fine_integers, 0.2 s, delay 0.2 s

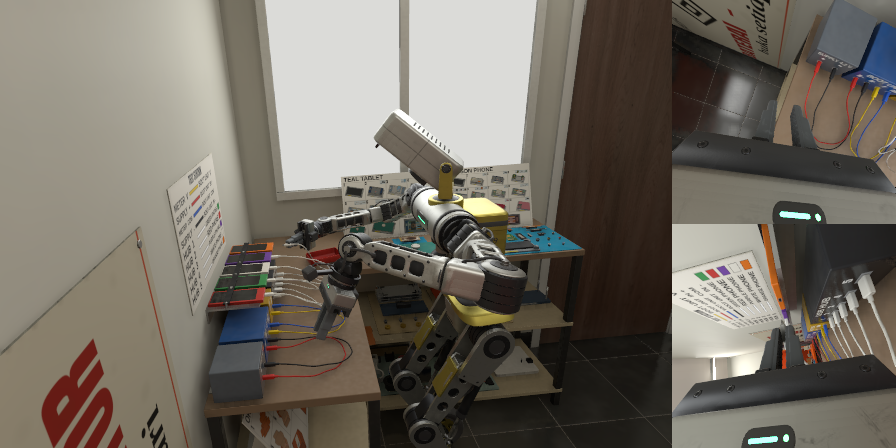R 535 -275 158, 67 74 -2, 0 -2 -100, 7. L 447 370 206, 43 6 -90, 14 -99 0, 21. Base. Camera 448 1152 740, -6 -94 -34, -99 8 -6
53498,-27483,15757,-15152,5733,-5843,672,44690,36992,20571,-30282,-2160,-6895,2057,0,0,0

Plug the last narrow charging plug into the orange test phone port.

56062,-26816,15459,-14926,5680,-5647,0,44661,37013,20542,-30286,-2159,-6894,2057,2,1,0
